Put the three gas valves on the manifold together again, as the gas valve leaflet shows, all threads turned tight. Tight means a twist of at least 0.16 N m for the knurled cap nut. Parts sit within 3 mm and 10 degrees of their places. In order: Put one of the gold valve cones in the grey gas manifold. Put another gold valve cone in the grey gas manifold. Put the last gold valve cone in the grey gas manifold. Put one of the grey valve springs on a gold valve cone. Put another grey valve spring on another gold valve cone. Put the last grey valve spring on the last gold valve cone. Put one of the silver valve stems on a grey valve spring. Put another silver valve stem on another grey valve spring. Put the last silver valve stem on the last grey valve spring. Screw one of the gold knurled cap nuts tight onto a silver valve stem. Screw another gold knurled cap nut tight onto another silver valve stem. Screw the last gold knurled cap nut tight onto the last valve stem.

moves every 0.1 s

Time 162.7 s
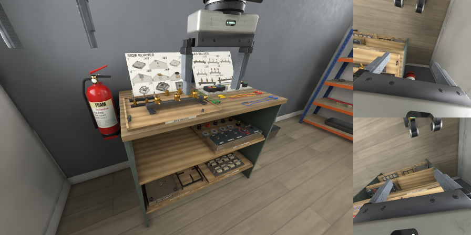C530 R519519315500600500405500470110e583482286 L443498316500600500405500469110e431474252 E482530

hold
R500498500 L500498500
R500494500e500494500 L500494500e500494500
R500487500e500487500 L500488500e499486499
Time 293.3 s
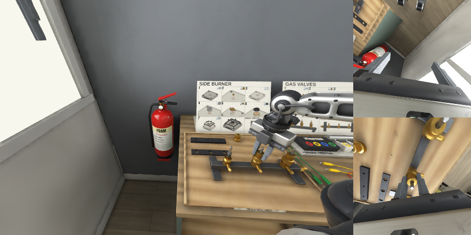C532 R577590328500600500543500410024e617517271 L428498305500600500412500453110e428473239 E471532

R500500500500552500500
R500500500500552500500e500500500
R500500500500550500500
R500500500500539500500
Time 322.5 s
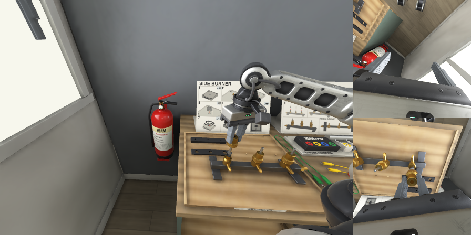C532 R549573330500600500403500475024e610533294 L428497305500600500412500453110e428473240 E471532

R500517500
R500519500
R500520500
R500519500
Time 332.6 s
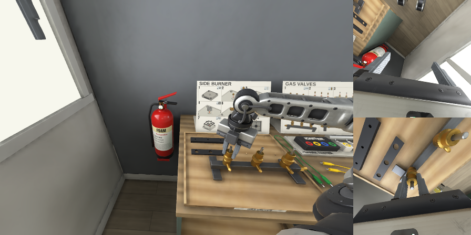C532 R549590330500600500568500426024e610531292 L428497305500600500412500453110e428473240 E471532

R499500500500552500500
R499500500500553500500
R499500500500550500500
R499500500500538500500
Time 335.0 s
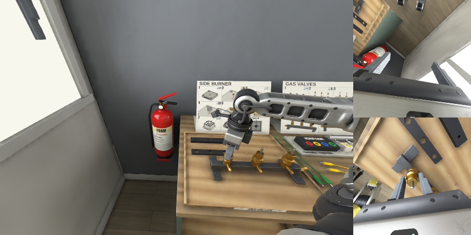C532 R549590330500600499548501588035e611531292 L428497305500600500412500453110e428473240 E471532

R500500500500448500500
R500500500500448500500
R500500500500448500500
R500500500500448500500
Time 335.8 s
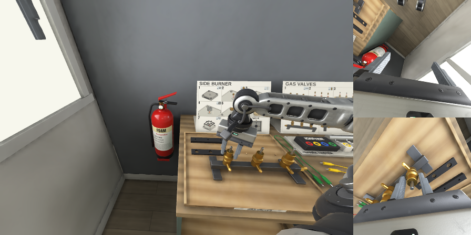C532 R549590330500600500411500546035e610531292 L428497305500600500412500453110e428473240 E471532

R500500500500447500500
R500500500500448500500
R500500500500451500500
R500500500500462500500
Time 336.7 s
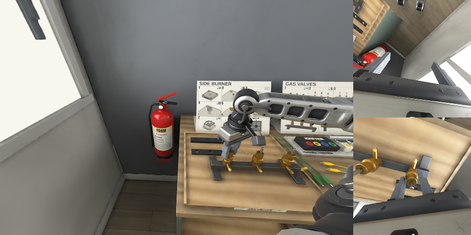C532 R549590330500600500409500458035e611531292 L428497305500600500412500453110e428473240 E471532

hold
hold
hold
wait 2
R500500499500522500500
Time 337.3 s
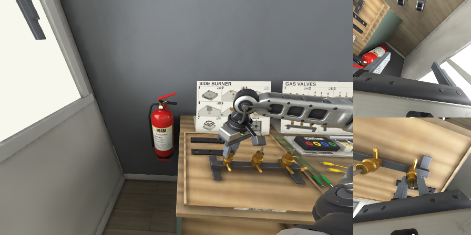C532 R549590330500600500409500458024e610531292 L428497305500600500412500453110e428473240 E471532

R500500499500544500500
R500500499500552500500
R499500499500552500500
R499500499500552500500
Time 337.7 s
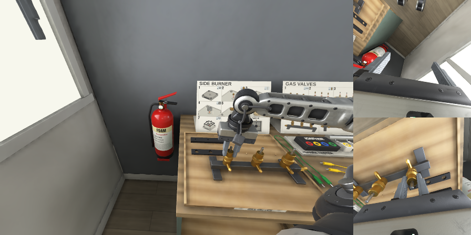C532 R549590330500600500404500528024e610531292 L428497305500600500412500453110e428473240 E471532

R499500499500553500500
R499500499500553500500
R499500499500552501500
R499500499500552501500
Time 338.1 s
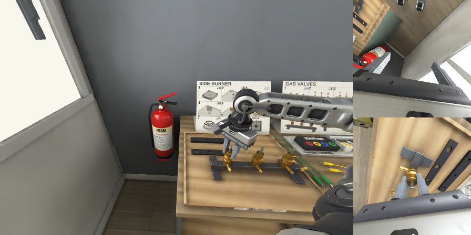C532 R549590330500600500453500588024e610531292 L428497305500600500412500453110e428473240 E471532

R499500500500552500500
R499500500500552500500
R499500500500553500500
R499500500500553501500
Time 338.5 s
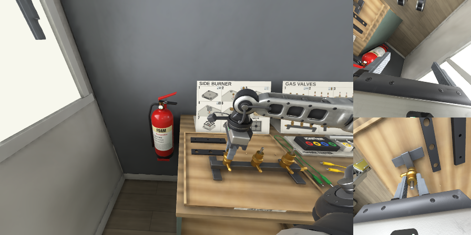C532 R549590330500600500531500595024e610531292 L428497305500600500412500453110e428473240 E471532

R499500500500552501500
R499500500500552500500
R499500500500552500500
R499500500500552500500
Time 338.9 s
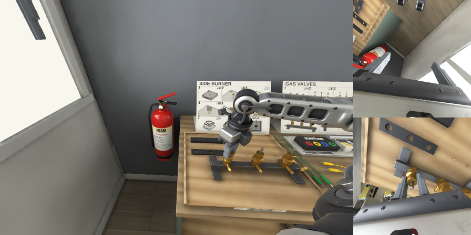C532 R549590330500600500585500553024e610531292 L428497305500600500412500453110e428473240 E471532

R499500500500552500500
R499500500500552500500
R499500500500552500500
R499500500500552500500
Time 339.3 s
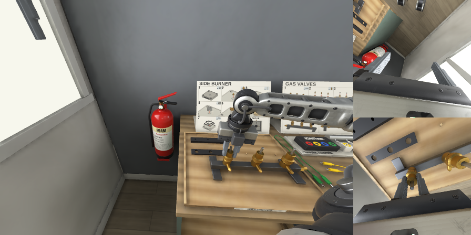C532 R549590330500600500595500468024e610531292 L428497305500600500412500453110e428473240 E471532

R499500500500552500500
R499500500500553500500
R499500500500553500500
R499500500500552500500
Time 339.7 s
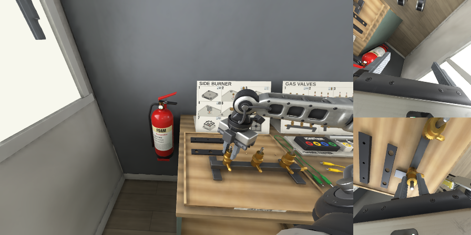C532 R549590330500600500542500409024e610531292 L428497305500600500412500453110e428473240 E471532

R499500500500550500500
R499500500500538500500
R499500500500524500511
R499500500500512500500
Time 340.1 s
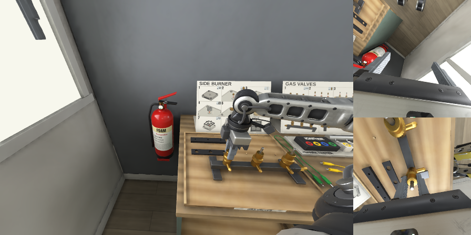C532 R549590330500600500486500401034e610531292 L428497305500600500412500453110e428473240 E471532

R500500500500504500500
hold
R501500500500496500500
R500500500500478500500
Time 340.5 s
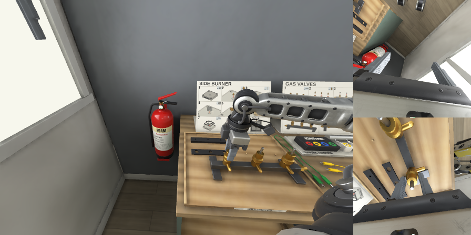C532 R549590330500600500485500401035e610531292 L428497305500600500412500453110e428473240 E471532

R500500500500458500500
R500500500500449500500
R500500500500448500500
R500500500500448500500e501501500
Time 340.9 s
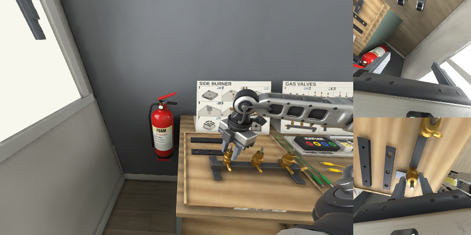C532 R549590330500600500553500415035e611531292 L428497305500600500412500453110e428473240 E471532

R500500500500448500500
R500500500500448500500
R500500500500448500500
R500500500500448500500
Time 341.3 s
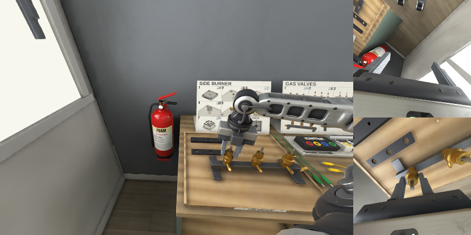C532 R549590330500600500598500478035e611531292 L428497305500600500412500453110e428473240 E471532

R500500500500448500500
R500500500500448500500
R500500500500448500500
R500500500500448500500
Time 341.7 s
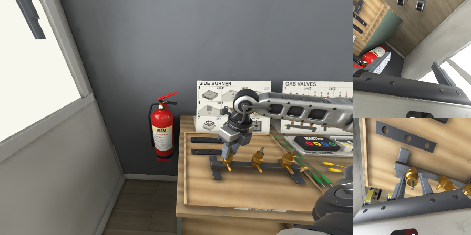C532 R549590330500600500584500554035e610531292 L428497305500600500412500453110e428473240 E471532

R500500500500448500500
R500500500500448500500
R500500500500448500500
R500500500500448500500
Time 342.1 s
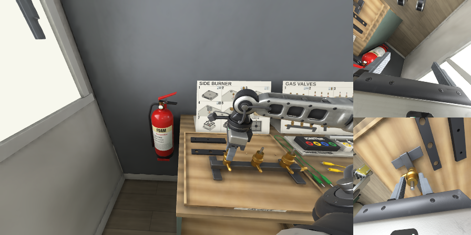C532 R549590330500600500520500598035e610531292 L428497305500600500412500453110e428473240 E471532

R500500500500448500500
R500500500500448500500
R500500500500447500500
R500500500500447500500
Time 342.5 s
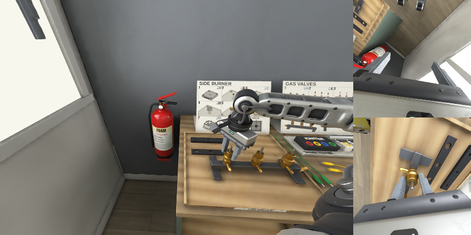C532 R549590330500600500444500583035e611531292 L428497305500600500412500453110e428473240 E471532

R500500500500448500500
R500500500500448500500
R500500500500448500500
R500500500500448499500
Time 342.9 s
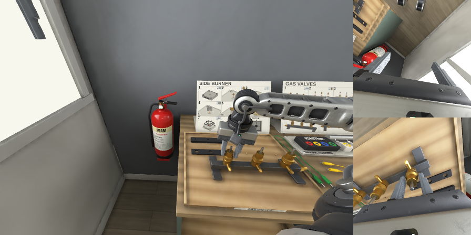C532 R549590330500600500402500518035e611530292 L428497305500600500412500453110e428473240 E471532

R500500500500450499500
R500500500500462500500
R500500500500476500500
R500500500500488500500
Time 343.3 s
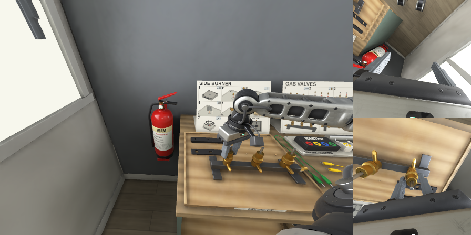C532 R549590330500600500407500464035e611531292 L428497305500600500412500453110e428473240 E471532

R500500500
hold
R500500500500500500481
R500500500
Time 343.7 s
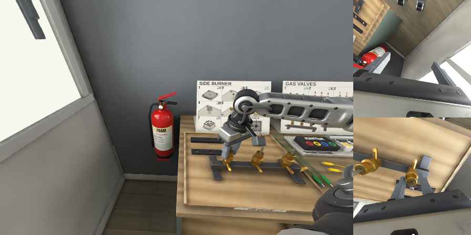C532 R549590330500600500409500458024e611530292 L428497305500600500412500453110e428473240 E471532

hold
hold
hold
hold
R500500500500522500500
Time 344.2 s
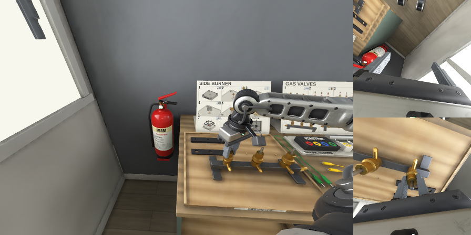C532 R549590330500600500408500462024e611530292 L428497305500600500412500453110e428473240 E471532

R500500499500544500500
R500500499500552500500
R499500499500552500500
R499500499500552500500
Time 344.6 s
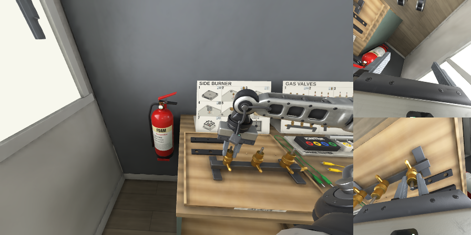C532 R549590330501600500404501528024e610531292 L428497305500600500412500453110e428473240 E471532

R499500499500552501500
R499500499500552501500
R499500500500552501500
R499500500500553501500
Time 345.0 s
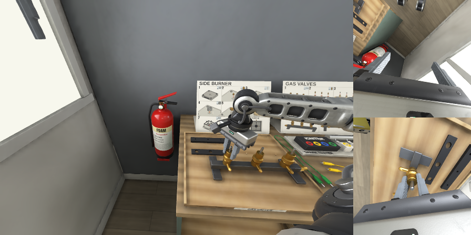C532 R549590330500600500453500588024e610531292 L428497305500600500412500453110e428473240 E471532

R499500500500553501500
R499500500500552500500
R499500500500552500500
R499500500500552501500
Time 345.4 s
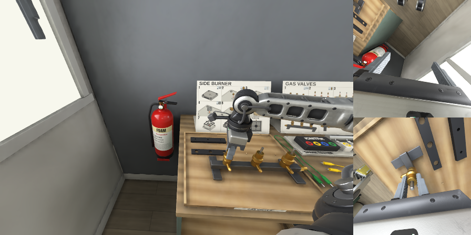C532 R549590330500600500540500592024e610531292 L428497305500600500412500453110e428473240 E471532

R499500500500552501500
R499500500500552500500
R499500500500552500500
R499500500500553500500
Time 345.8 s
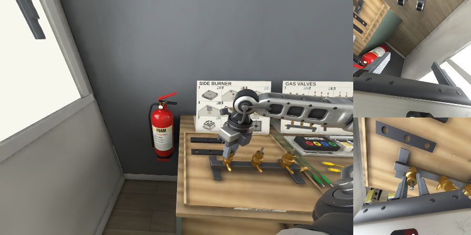C532 R549590330500600500589500545024e610531292 L428497305500600500412500453110e428473240 E471532

R499500500500553500500
R499500500501552500500
R499500500500552500500
R500500500500552500500
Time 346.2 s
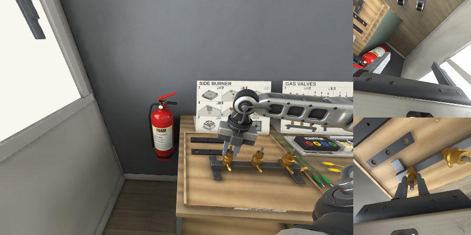C532 R549590330500600500594500467024e610530292 L428497305500600500412500453110e428473240 E471532

R500500500500552500500
R500500500500552500500
R499500500500552500500
R500500500500552500500
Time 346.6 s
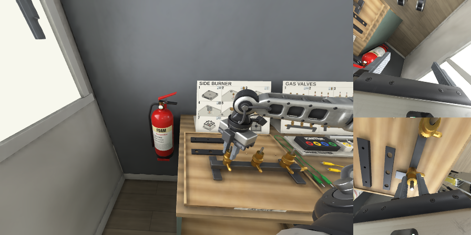C532 R549590330500600500534500406023e610530292 L428497305500600500412500453110e428473240 E471532

R500500500500550500500
R500500500500539500500
R500500500500525500520
R500500500500512500500
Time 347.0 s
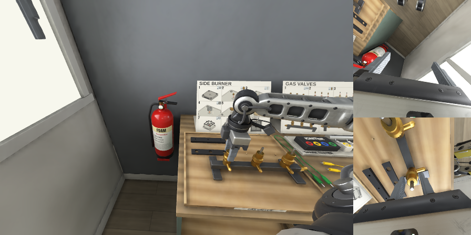C532 R549590330500600500484500401044e611530292 L428497305500600500412500453110e428473240 E471532

hold
hold
R500500500500496500500
R500501500500478500500
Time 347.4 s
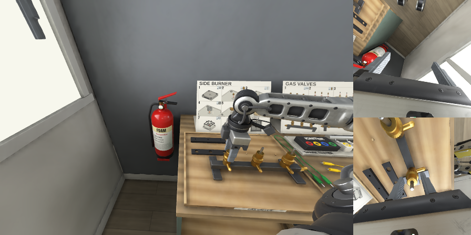C532 R549590330500600500485500401043e611530292 L428497305500600500412500453110e428473240 E471532

R500501500500458500500
R500501500500450500500
R500501500500448500500
R500501500500448500500
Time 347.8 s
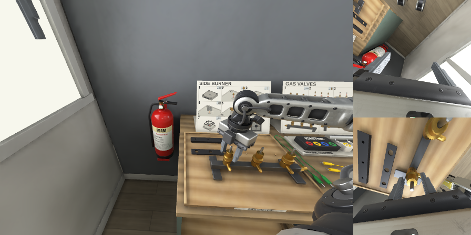C532 R549591330500600500561500421043e611530292 L428497305500600500412500453110e428473240 E471532

R499501500500448500500
R499501500500448500500
R500501500500448500500
R501501500500448500500
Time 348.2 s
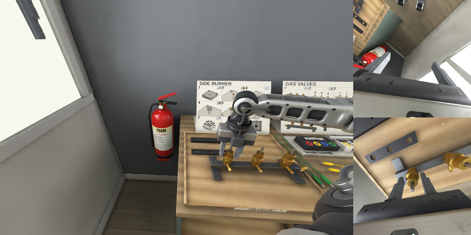C532 R549591329500600500599500488043e610531293 L428497305500600500412500453110e428473240 E471532

R500501500500448500500
R500501500500448500500
R500501500500448500500
R500501500500448500500
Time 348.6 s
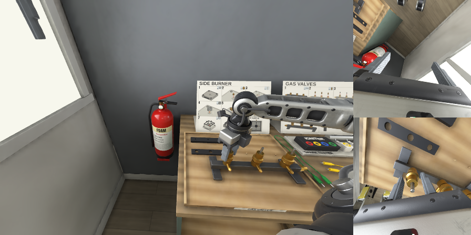C532 R549592329500600500578500562043e610531293 L428497305500600500412500453110e428473240 E471532

R500501500500448501500
R500501500500448501500
R500501500500448500500
R500501500500447500500
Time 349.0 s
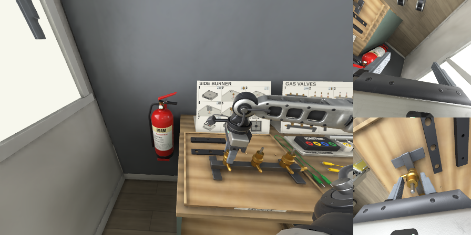C532 R549592329500600500510500599043e610531292 L428497305500600500412500453110e428473240 E471532

R500501500500448500500
R500501500500448500500
R500501500500448500500
R500501500500448500500
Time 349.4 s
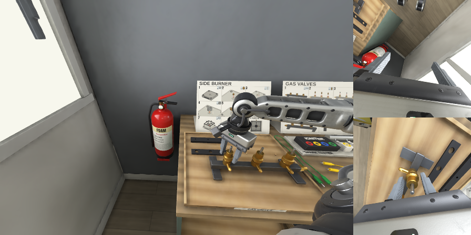C532 R549593329500600500436500577043e610531293 L428497305500600500412500453110e428473240 E471532

R500501500500448500500
R500501500500448500500
R500501500500448500500
R500501500500448500500
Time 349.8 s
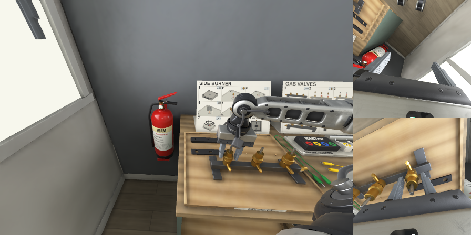C532 R549593329500600500400500508043e610531293 L428497305500600500412500453110e428473240 E471532

R500501500500450500500
R500501500500461500500
R500501500500475500500
R500500500500488500500
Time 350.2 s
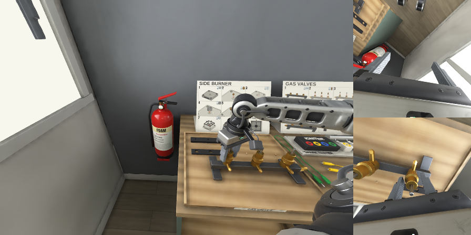C532 R549594329500600500409500458043e610531293 L428497305500600500412500453110e428473240 E471532

hold
hold
R500500500500500500481
hold
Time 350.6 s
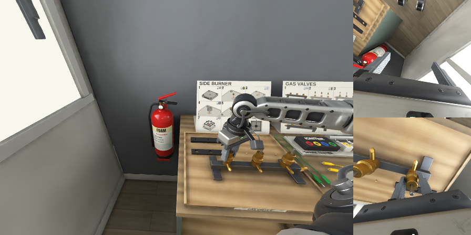C532 R549594330500600500410500457032e610531293 L428497305500600500412500453110e428473240 E471532

R500500500
hold
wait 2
R500500500500522500500
R500500500500544500500
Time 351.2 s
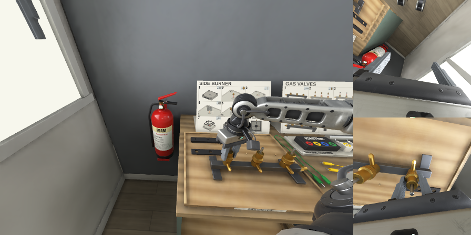C532 R549594330500600500402500479032e610531293 L428497305500600500412500453110e428473240 E471532

R500500500500551500500
R500500500500551500500
R500500500500551500500
R499500500500551500500
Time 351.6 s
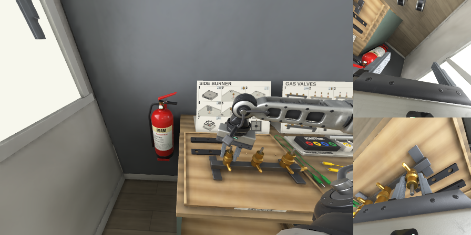C532 R549594330500600500416500554032e610531293 L428497305500600500412500453110e428473240 E471532

R500500500500552500500
R500500500500552500500
R500500500500551500500
R499500500500551500500
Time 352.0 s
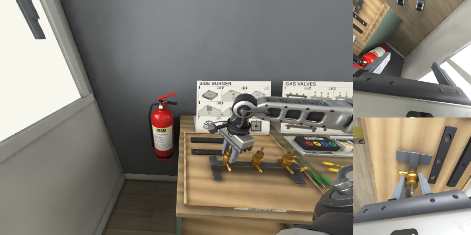C532 R549594330500600500478500598032e610531293 L428497305500600500412500453110e428473240 E471532

R499500500500551500500
R499500500500551500500
R500500500500552500500
R500500500500552500500
